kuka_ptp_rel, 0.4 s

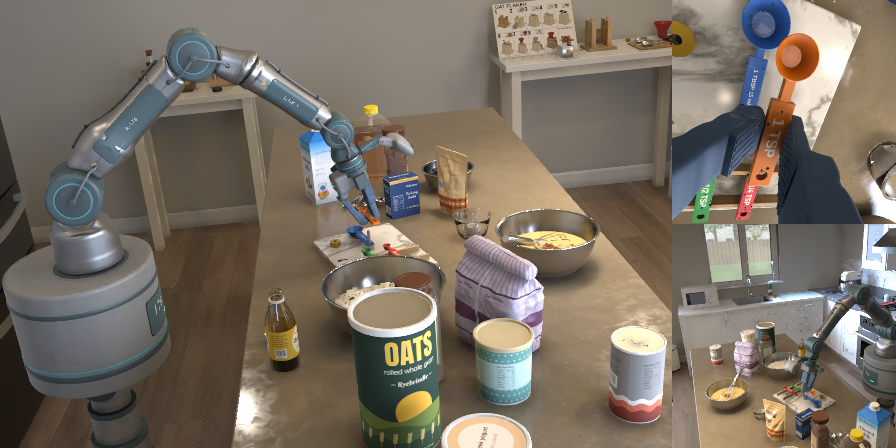R joints -11 43 89 4 31 80, 702 144 93, 28 9 -96, 91 30 29, 18. Torso joints 272. Base. Camera 620 -1702 853, -1 92 -39, 99 -3 -10

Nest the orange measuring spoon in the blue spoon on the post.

PTP_REL {A1 -1.47, A2 0.40, A3 2.71, A4 -0.46, A5 -3.16, A6 1.70}
GRIP(13.9)
